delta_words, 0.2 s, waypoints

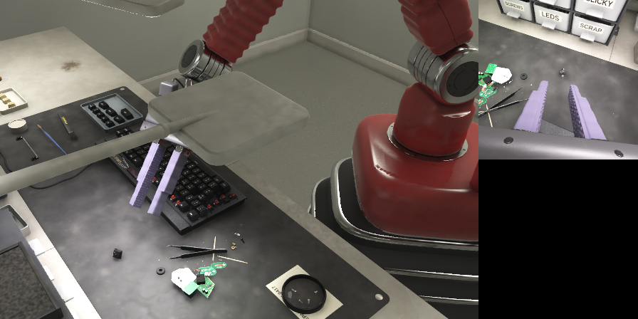R -158 582 642, -37 69 -62, -82 7 57, 34. Camera 651, 1 60 80, 100 -1 0

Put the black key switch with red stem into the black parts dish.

R left 8 up 1 near 5 tipnear 4 ccw 2 tipleft 6
